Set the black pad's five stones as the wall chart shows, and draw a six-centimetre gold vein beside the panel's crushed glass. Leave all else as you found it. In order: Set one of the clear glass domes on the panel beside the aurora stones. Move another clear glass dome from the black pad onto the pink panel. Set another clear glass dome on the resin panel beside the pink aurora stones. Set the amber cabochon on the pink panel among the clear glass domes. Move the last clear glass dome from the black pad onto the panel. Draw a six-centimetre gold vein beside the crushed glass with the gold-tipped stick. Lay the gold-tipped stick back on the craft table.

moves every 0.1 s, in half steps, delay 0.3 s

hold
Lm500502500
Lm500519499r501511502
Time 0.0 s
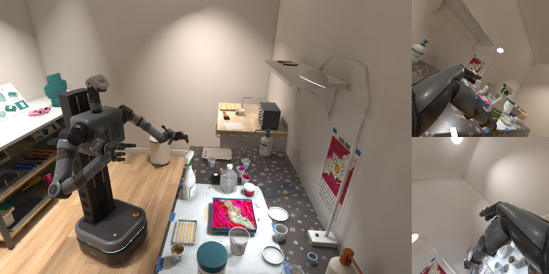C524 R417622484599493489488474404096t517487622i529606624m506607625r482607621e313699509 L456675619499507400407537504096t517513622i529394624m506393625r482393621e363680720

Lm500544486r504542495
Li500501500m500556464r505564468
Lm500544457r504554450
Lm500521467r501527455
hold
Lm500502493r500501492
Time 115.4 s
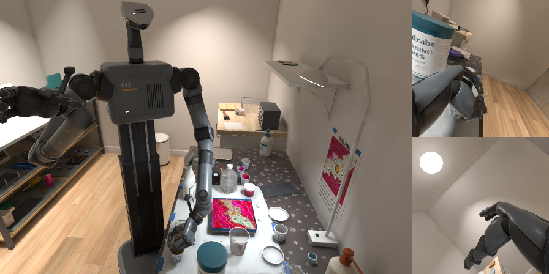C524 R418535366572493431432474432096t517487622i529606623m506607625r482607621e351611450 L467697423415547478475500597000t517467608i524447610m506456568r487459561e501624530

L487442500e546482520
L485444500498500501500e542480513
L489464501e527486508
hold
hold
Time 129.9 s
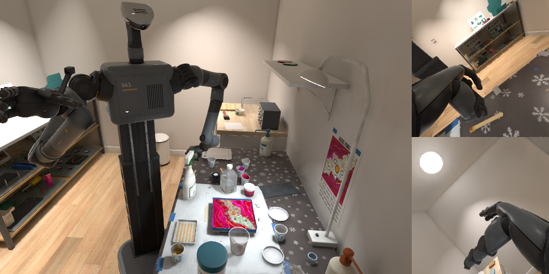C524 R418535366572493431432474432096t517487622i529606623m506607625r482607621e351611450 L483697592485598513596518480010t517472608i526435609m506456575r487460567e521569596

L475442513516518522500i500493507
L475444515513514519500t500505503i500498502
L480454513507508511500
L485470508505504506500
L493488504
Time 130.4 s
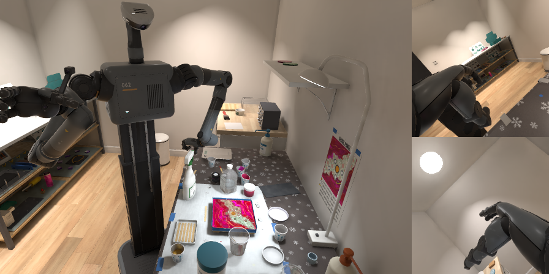C524 R418535366572493431432474432096t517487622i529606623m506607625r482607621e351611450 L476681596469590532586541468039t517491616i527415618m506456575r487460567e526565593

hold
hold
hold
hold
hold
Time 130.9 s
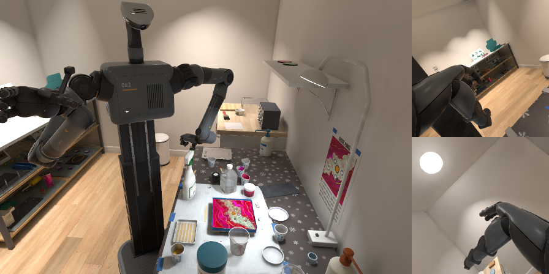C524 R418535366572493431432474432096t517487622i529606623m506607625r482607621e351611450 L473675598467588535583545467041t517493617i527415619m506456575r487460567e527562592

hold
hold
hold
hold
hold
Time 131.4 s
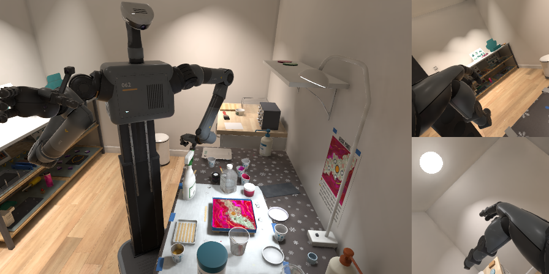C524 R418535366572493431432474432096t517487622i529606623m506607625r482607621e351611450 L473675598467588535583545467041t517493617i527415619m506456575r487460567e527562592

hold
hold
hold
hold
hold
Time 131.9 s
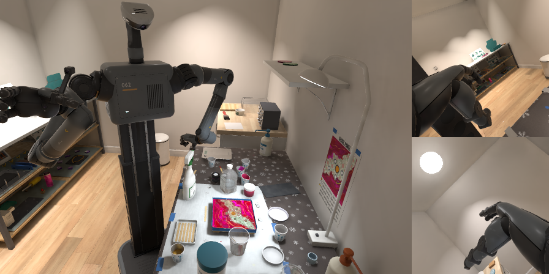C524 R418535366572493431432474432096t517487622i529606623m506607625r482607621e351611450 L473676598467588535583545467041t517493617i527415619m506456575r487460567e527562592

hold
hold
hold
hold
hold
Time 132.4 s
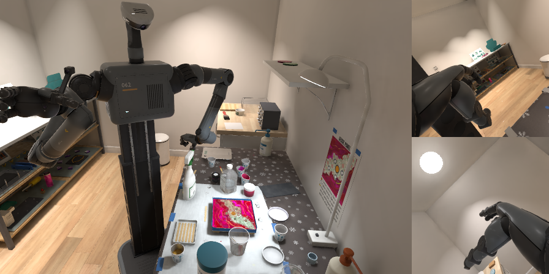C524 R418535366572493431432474432096t517487622i529606623m506607625r482607621e351611450 L473676598467588535583545467041t517493617i527415619m506456575r487460567e527562592

done
